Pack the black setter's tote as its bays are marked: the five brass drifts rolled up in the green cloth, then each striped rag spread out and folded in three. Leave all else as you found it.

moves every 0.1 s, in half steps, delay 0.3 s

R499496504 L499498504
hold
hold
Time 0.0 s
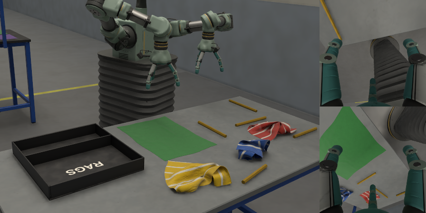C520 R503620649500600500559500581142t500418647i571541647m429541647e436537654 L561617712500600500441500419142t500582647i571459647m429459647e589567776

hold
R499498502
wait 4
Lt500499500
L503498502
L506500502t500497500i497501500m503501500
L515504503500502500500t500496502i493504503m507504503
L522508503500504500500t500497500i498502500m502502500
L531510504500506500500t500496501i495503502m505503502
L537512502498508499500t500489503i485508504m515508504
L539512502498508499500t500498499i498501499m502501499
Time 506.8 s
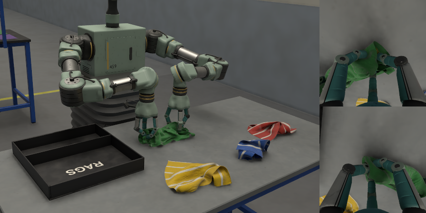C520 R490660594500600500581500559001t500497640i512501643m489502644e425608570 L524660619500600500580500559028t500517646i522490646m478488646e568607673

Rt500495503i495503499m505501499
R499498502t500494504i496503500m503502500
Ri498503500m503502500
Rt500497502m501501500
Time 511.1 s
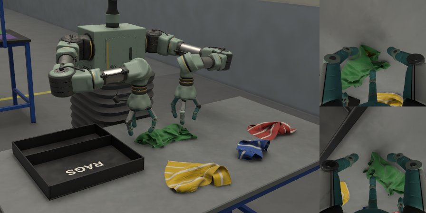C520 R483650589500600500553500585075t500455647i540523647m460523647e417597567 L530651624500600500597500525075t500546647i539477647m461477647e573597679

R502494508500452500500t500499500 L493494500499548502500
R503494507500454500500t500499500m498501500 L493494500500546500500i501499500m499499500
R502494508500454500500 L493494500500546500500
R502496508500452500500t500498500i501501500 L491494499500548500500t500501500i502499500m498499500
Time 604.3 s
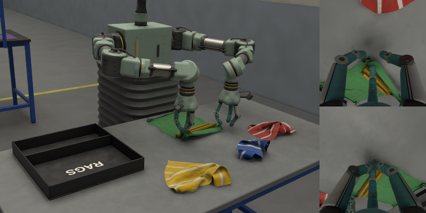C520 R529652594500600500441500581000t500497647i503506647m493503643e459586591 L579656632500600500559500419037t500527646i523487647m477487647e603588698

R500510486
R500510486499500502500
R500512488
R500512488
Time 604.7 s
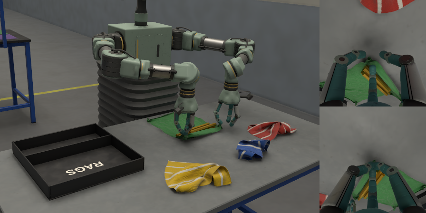C520 R529654593500600500441500581000t500497647i503506647m493503643e459587591 L579656632500600500559500419037t500527646i523487647m477487647e603588698

R500514493
R498516499
R498516506
R499516509m523488482
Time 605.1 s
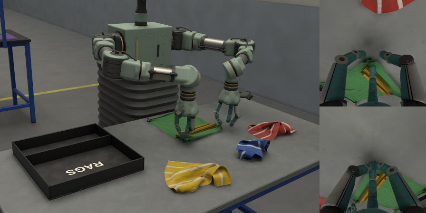C520 R530656590500600500441500581000t500497647i502506647m493503643e460588591 L579656632500600500559500419037t500527646i523487647m477487647e603588698

R501512513
R501508517t500524482i471478471
R501506520t500525482i470478471
R503504521
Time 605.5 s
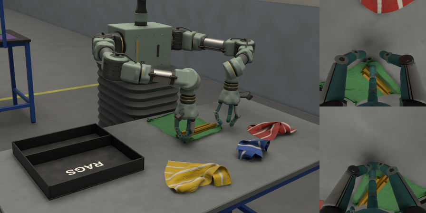C520 R530659591500600500441500581000t500497647i502506647m493503643e460590592 L579656632500600500559500419037t500527646i523487647m477487647e603588698

R501504520
R502502518
R500502514
R501500510
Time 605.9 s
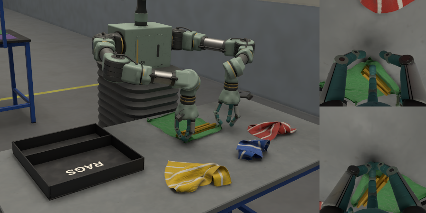C520 R530661593500600500441500581000t500497647i502506647m493503643e460591592 L579656632500600500559500419037t500527646i523487647m477487647e603588698

hold
hold
hold
hold
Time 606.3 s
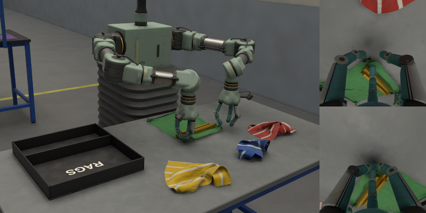C520 R531661595500600500441500581000t500497647i502506647m493503643e461591592 L579656632500600500559500419037t500527646i523487647m477487647e603588698

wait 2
Ri470479471
Rt500518487i478483480m518491488
Rt500504496i493492493m507497498
Rt500494500i505499499m499502504
Rt500494500i506500500m498503504
Ri505500500
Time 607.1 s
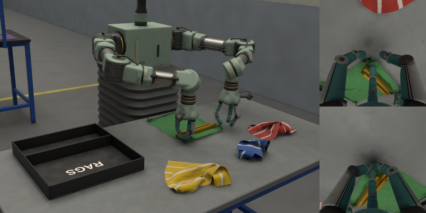C520 R531661595500600500441500581000t500496647i502506647m493503643e461591592 L579656632500600500559500419037t500527646i523487647m477487647e603588698

hold
hold
Rt500497500i503502500m497502500
R498496503
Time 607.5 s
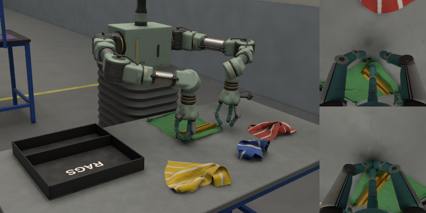C520 R531661595500600500441500581004t500490647i509505647m491505647e461591592 L579656632500600500559500419037t500527646i523487647m477487647e603588698

Rt500497500i503502500m497502500
Rt500496500i504502500m496503500
hold
R499496502501500498500t500494500i505503500m495503500
Rt500497500i503502500
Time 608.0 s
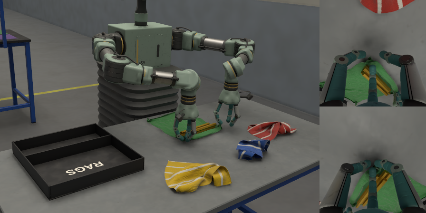C520 R531661596500600500441500581011t500487647i512507647m489506647e461591592 L579656632500600500559500419037t500527646i523487647m477487647e603588698

R497494501t500494500i505503500m495503500
R497492501t500497500m497502500
R497486498t500496500i504502500m496502500
R496482495
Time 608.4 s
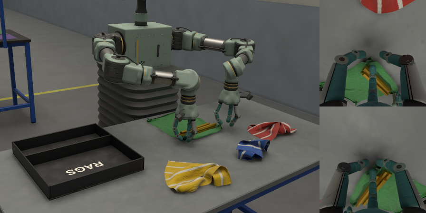C520 R531661596500600500441500581021t500481647i516509647m484509647e461591592 L579656632500600500559500419037t500527646i523487647m477487647e603588698

R495480492t500498500
R497480491t500498500i501501500m498501500
R497480491t500499500
R498482492
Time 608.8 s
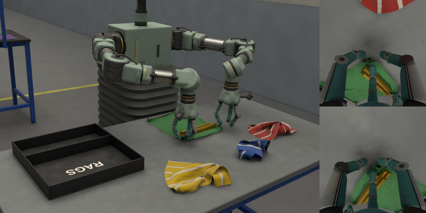C520 R530660595500600500441500581030t500477647i520512647m480512647e460591592 L579656632500600500559500419037t500527646i523487647m477487647e603588698

R496486495
R497490498
hold
hold
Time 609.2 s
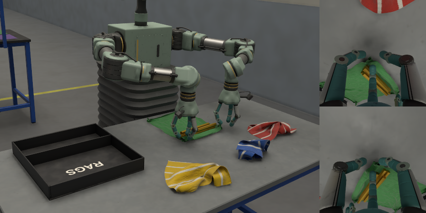C520 R530657593500600500441500581033t500475647i521512647m478513647e460589592 L579656632500600500559500419037t500527646i523487647m477487647e603588698

hold
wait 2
R499498502 L496498502500494500500
R501500503 L494498501500488500500
L492500502501476498500
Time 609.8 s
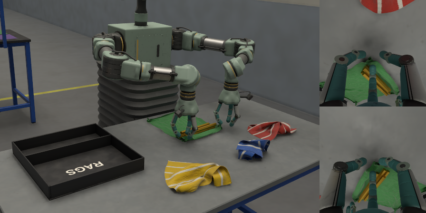C520 R530656593500600500441500581033t500475647i521512647m478513647e459588591 L579656632500600500559500419037t500527646i523487647m477487647e603588698

R501502506 L489502502501468498500
R501504506 L486502503500462500500
R501504506 L484502502500460500500i499501500m501501500
R501504506 L484502502500458500500t500496499i494503498m505503498
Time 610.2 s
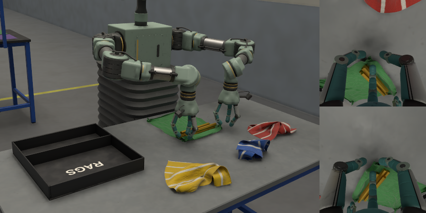C520 R530656593500600500441500581033t500475647i521512647m478513647e460588591 L578657632500600500566500424037t500527646i523487647m477487647e603589698

R502504504 L486504503500458500500t500500501i499500500m501500500
R501504503 L487504501500458500500t500499500
R501506503 L489506502500462500500m498499501
R501512506 L489512502501472498500
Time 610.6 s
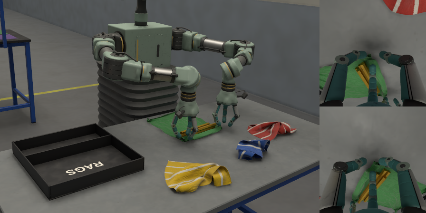C520 R530657593500600500441500581033t500475647i521512647m478513647e460589592 L576657632500600500581500441032t500525646i520488646m479488646e602590697

R501518506 L491518503
R501520506 L492518502
R499516504 L494516501500498500500
R499510504
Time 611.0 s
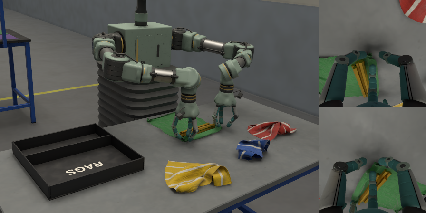C520 R531659594500600500441500581033t500475647i521512647m478513647e461590592 L574660632500600500591500459034t500525646i522487647m478487647e602593696

hold
hold
hold
L499498502
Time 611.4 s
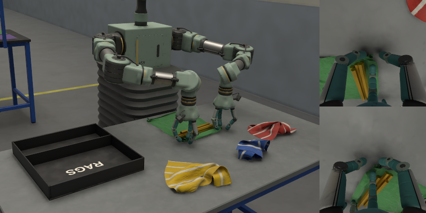C520 R531662594500600500441500581033t500475647i521512647m478513647e461592592 L574662632500600500592500460034t500525646i522487647m478487647e601595696

R499500502 L499502502
R499504502 L499504502
R499508502 L499508502
R499508502 L499508502
R498508503 L499508502
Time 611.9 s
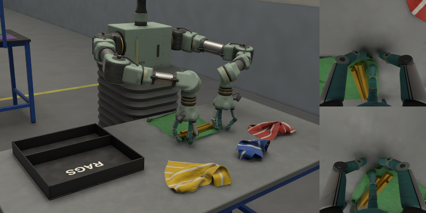C520 R531662594500600500441500581033t500475647i521512647m478513647e461592592 L574662632500600500592500460034t500525646i522487647m478487647e601595696

R498508503t500505500i496498500m503498500 L499508502t500496500i496502500m503502500
R497508501i496497500 L501508503i496503500m504502500
Rt500505500i496497500 L501506503t500496500i496503500
Rt500505500i496497500m503499501 Lt500496500i496503500m503502501
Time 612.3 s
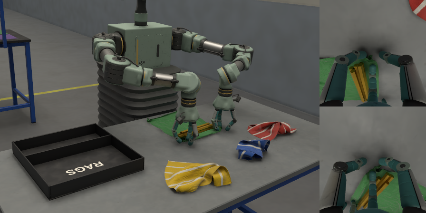C520 R531663595501600500441500581033t500475647i521512647m479512646e461593592 L573663632500600500592500460034t500525646i522487647m479488646e601596696

Rt500505500i496497500 Lt500496500i496502500m503502500
R497506501t500505500i496497500m503499501 Lt500496500i496502500
Rt500505500i495498500m498501501 Lt500496500i496502500m499499500
Rt500505500i495498500 Lt500496500i496502500
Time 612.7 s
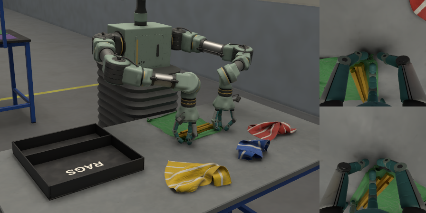C520 R531663595501600500441500581022t500482647i516509647m482510646e461593592 L573663632500600500592500460024t500520646i517490646m482490646e601596696

Rt500505500i495498500 Lt500496500i496502500
Rt500505500i496497500 Lt500496500i496502500
Rt500505500i496497500 Lt500496500i496502500m498499501
Rt500505500i496497500 Lt500496500i496502500
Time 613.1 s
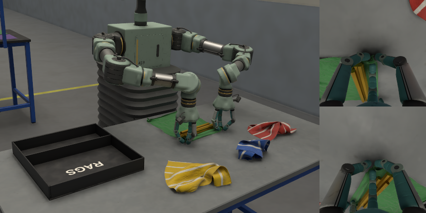C520 R531663595501600500441500581014t500488647i511507647m482510646e461593592 L573663632500600500592500460018t500515646i513492646m482489646e601596696

Rt500505500i495497500 Lt500496501i496502501
Rt500506500i495497500 Lt500496501i496502501
Rt500506499i494496499 Lt500495500i496503500
Rt500504498 Lt500494499i495504499
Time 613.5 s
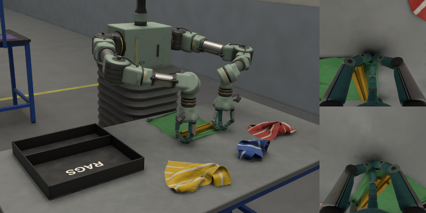C520 R531663594501600500441500581008t500493647i507505647m481511646e461593592 L574663632500600500592500460012t500510646i509494646m482489646e601596696

R498508503t500513492i485490490m513493494 Lt500497499i497502499
Rt500523485i474484479m524486486 L499506502t500488493i486509491m512508494
R499506502t500529480i467480469m530483479 Lt500478486i475516480m524514486
Rt500527481m522487484 Lt500472481i468520471m530517479
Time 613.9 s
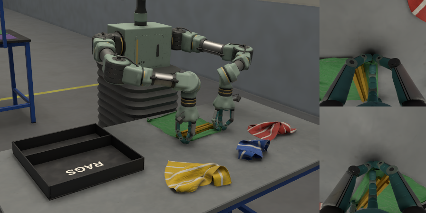C520 R531663594500600500441500581006t500495648i505504648m482510646e461593592 L574663632501600500592499460011t500508648i508494648m480488647e601596696

R498506503i468479470m520490485 Lm522512484
Rm518492487 Lt500474482m519510486
Ri472477472
Rm519492487 L498506503
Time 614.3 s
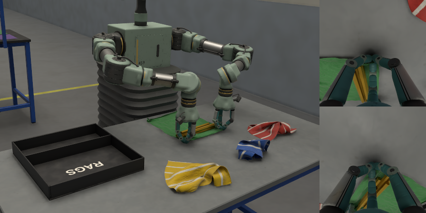C520 R531663594500600500441500581000t500498647i501508647m492502641e461593592 L574663632500600500592500460001t500506647i506493647m491495641e601596696

R498506503
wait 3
R497508505
hold
hold
R498506503
hold
hold
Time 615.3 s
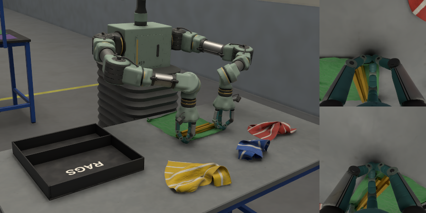C520 R531663594501600500441500581000t500498647i501508646m492502641e461593592 L574663632501600500592500460001t500506647i505493647m491495641e601596696

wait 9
L499504502
R498502503 L499502502
R498498503 L502498501
R498492503501500503500 L503492499
R499486502 L504486498
R501478503 L507478497
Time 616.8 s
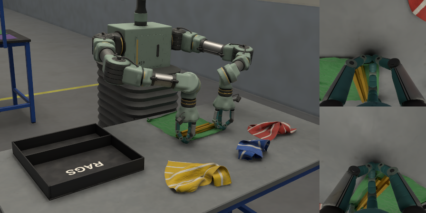C520 R531663594500600500441500581000t500498647i501508646m492502641e461593592 L574663632500600500592500460001t500506647i505492647m491495641e601596696

R500474500 L507474497
R499472502 L507474497
R500474500 L505476496499500502500
R500478500 L505478496
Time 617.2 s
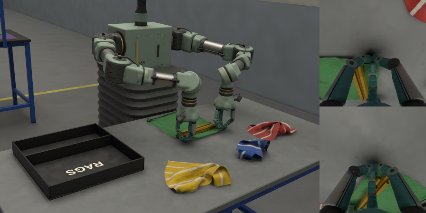C520 R531662594499600500441499581000t500498646i501508647m492502641e462592592 L574662631500600501591500460001t500506647i505492647m491495641e601595696

R500482500 L504482498
L504486498
R499492502t500522482i473477472m519492487
Rt500517487i479481480m513496492
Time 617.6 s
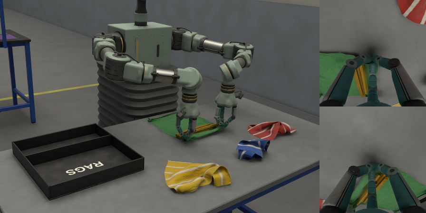C520 R531658594499600500441499581000t500498646i501508647m492502641e462589592 L575658630500600500591500460001t500506647i505492647m491495641e601593696

R499496502t500510492i486486488m505500498
Rt500504496i494491494m497505502
Rt500500499i499495498m492508504
Rt500500499m493508504
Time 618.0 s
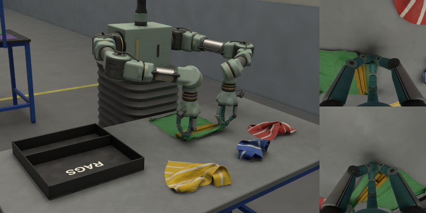C520 R532657594499600500441499581000t500498646i501508646m492502641e462589592 L576657630500600500592500460001t500506647i505492647m491495641e601592695

hold
Rt500498500i501499500m497503503
Rm499501502
hold
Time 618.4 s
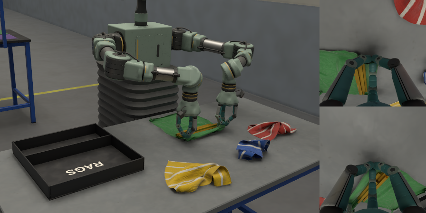C520 R532657594499600500441499581003t500494646i504506647m486508644e462589592 L576657630500600500592500460001t500506647i505492647m491495641e601592695

Rm503498501
Rt500501500m503498500
Rm504498500
Rt500497500i499499500m504497500
Rm504497500
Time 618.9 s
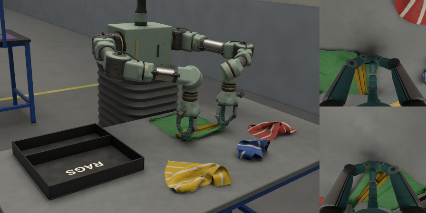C520 R532657594499600500441499581006t500492646i505506647m485509647e462589592 L576657630500600500591500460001t500506647i505492647m491495641e601592695

Rt500498500m504497500
Rt500498500i499498500m505497500
Rm505497500
Rm505497500
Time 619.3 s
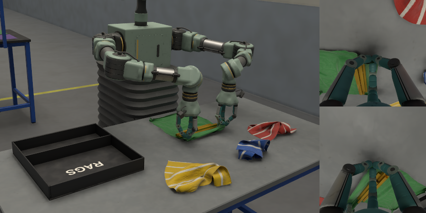C520 R532657594499600500441499581004t500490646i505505647m489507647e462589592 L576657630500600500591500460001t500506647i505492647m491495641e601592695

Rt500502499i496498497m504498497
Rt500512494i483491488m516491489
Rt500521488i473486478m526486479
Rt500522486i471485474m529485476
Rt500514491i478488482m521490484
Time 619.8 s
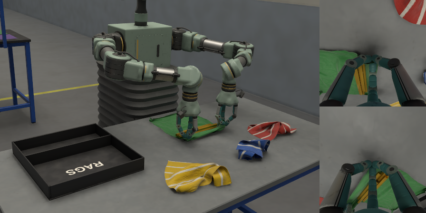C520 R532657594499600500441499581002t500489646i505503648m492504648e462589592 L576657630500600500591500460001t500506647i505492647m491495641e601592695

Rt500507495i486492490m513494491
Rt500500499i495497496m504498497
Rt500498500i497499498m501500499
Ri497499498
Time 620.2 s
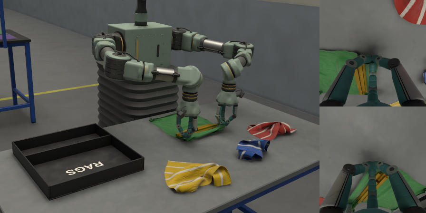C520 R532657594499600500441499581000t500493645i504502646m494502646e462589592 L576657630500600500591500460001t500506647i505492647m491495641e601592695

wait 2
Rt500502499i496498497m504499497
Rt500512494i484491488m515492489
hold
Rt500504499i493496496m506497497
Rt500499500i498499499m501500500
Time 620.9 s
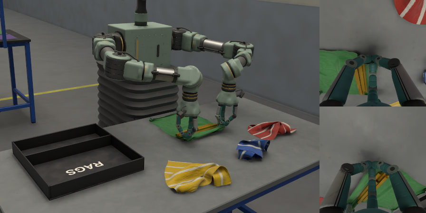C520 R532657594499600500441499581000t500490645i505502646m492502645e462589592 L576657630500600500591500460001t500506647i505492647m491495641e601592695

Rt500499500
hold
Rm502500499
hold
hold
Rt500502500
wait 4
Rm503499499
hold
hold
Rt500502499
hold
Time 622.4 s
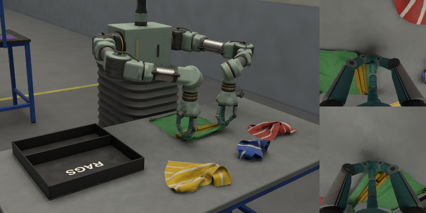C520 R532657594499600500441499581000t500490645i505503646m492502646e462589592 L576657630500600500591500460001t500506647i505492647m491495641e601592695

Ri496498498
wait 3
Rt500502500
hold
hold
Rt500502499m504499499
Ri496498498
Rt500503501i500500501m501501501
R498498503500502500500m503500501
R498498503500506500500t500499500i505503500m498502500
R498498503500510500500
R498496503500516500500t500497499i505502499m497502499
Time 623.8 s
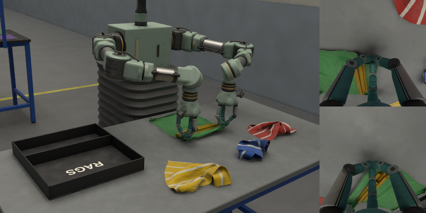C520 R532657594499600500441499581001t500491647i506504647m492503647e462589592 L576657630500600500591500460001t500506647i505492647m491495641e601592695

R499496504500520500500t500497500i504502500m497502500
R498498506500524500500t500495500i505502500m495503500
R498498506498526499500i503502500
R498498506498526499500t500495500i504502500m496503500
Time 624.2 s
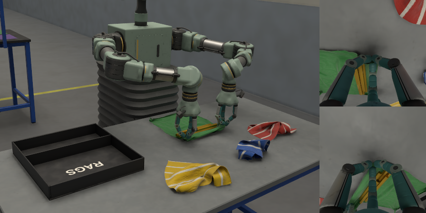C520 R532657594499600500446499584007t500489646i510506647m490505646e462589592 L576657630500600500591500460001t500506647i505492647m491495641e601592695

R497498505498528499500t500496500
R498498506500528500500t500495500i504502500m496503500
R498498506500528500500t500496500
R498498506500526500500t500495500i504502500m496503500
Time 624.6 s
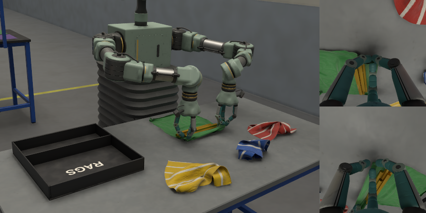C520 R532657594500600500458500591017t500484646i514508646m485508646e462590592 L576657630500600500591500460001t500506647i505492647m491495641e601592695

R498498506500526500500i503502500m497502500
R498498506500526500500t500496500i504502500m496502500
R498498506500524500500i503502500
R497498505500520500500t500497500
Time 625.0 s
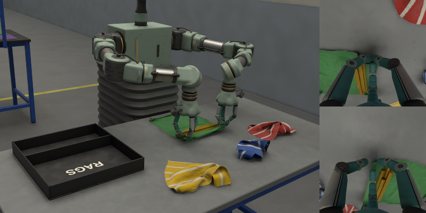C520 R531657595500600500473500596027t500478646i518510646m482511646e461591592 L576657630500600500591500460001t500506647i505492647m491495641e601592695

R497498505500516500500m499501500
hold
hold
hold
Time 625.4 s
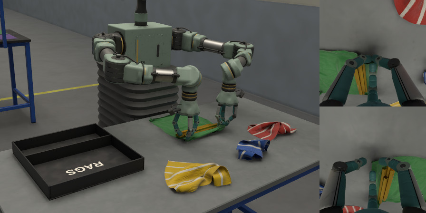C520 R531657596499600500486500599034t500475646i521512647m479512646e461592592 L576657630500600500591500460001t500506647i505492647m491495641e601592695

hold
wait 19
R501500503
R502506504499502497500i499500500
R503514507t500503499i495497498m504497498
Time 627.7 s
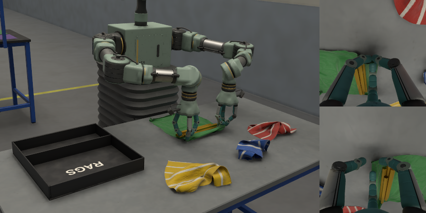C520 R531657596499600500489500599035t500474646i522513647m478513646e461592592 L576657630500600500591500460001t500506647i505492647m491495641e601592695

R505520508t500499500i500499500m499500500
R503520507t500503499i496498499m504498499
R503516507t500506499i494496498m507496498
Rt500507498i492496497m508495497
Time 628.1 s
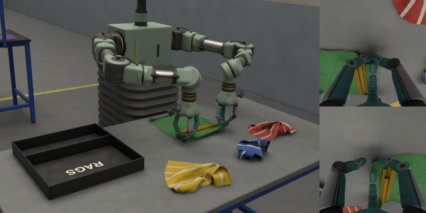C520 R532659596500600500490500599031t500475646i519511646m480512646e461593592 L576657630500600500591500460001t500506647i505492647m491495641e601592695

Rt500498501i504502501m497502501
R499500502
hold
hold
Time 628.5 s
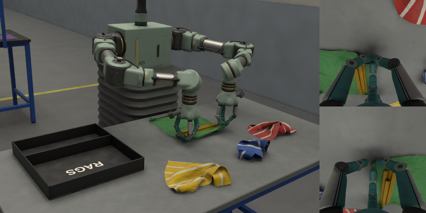C520 R532662597501600500490500599019t500481645i514508644m486508644e462595592 L576657630500600500591500460001t500506647i505492647m491495641e601592695

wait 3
R499500502
R499502502
R499506502
R499508502
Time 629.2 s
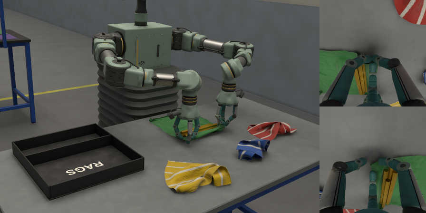C520 R532662597501600500490500599033t500475646i521512646m479512646e462595592 L576657630500600500591500460001t500506647i505492647m491495641e601592695

R499508502
R499508502t500502500i498499500m501499500
Rt500505500i496498500m503498500
Rm503498501
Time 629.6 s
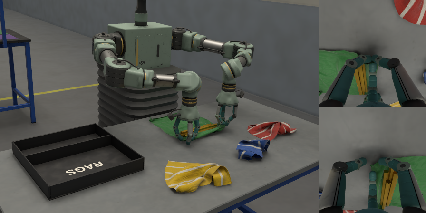C520 R532663597501600500490500599033t500475646i521512646m479512646e462596593 L576657630500600500591500460001t500506647i505492647m491495641e601592695

Rt500505500
Rt500504500i497499501m503498501
Rt500504500i497498501m503498501
Rt500505500m503498500
